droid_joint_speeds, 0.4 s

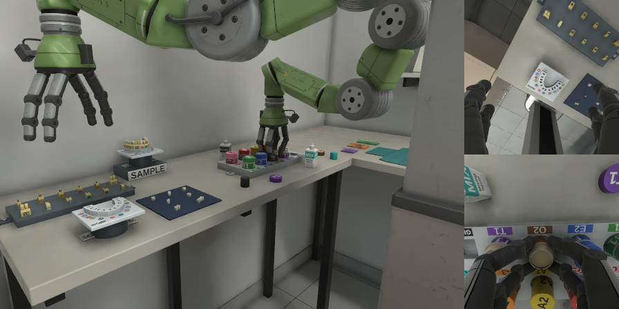R joints 9 -6 18 96 128 137 29, 428 -253 46, 0 0 -100, 0 100 0, 13, tips 19 -14 146, 18 14 146, -18 13 146, -18 -14 146. L joints 26 -34 90 59 115 154 -150, 402 352 208, 0 0 -100, 52 -85 0, 126, tips 18 74 147, 18 -74 147, -18 -74 147, -18 74 147. Torso joints 831. Base. Camera -185 546 304, 68 -68 -26, -71 -71 1

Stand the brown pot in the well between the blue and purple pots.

[0.00, 0.00, -0.02, -0.01, 0.03, -0.04, 0.02, 0.88, 0.002, -0.025, 0.008, -0.003, 0.037, 0.013, -0.003, 0.031, 0.010, -0.003, -0.037, 0.014, 0.00, 0.00, 0.00, 0.00, 0.00, 0.00, 0.00, 0.00, 0.000, 0.000, 0.000, 0.000, 0.000, 0.000, 0.000, 0.000, 0.000, 0.000, 0.000, 0.000, 0.000, 0.000, 0.000, 0.000]
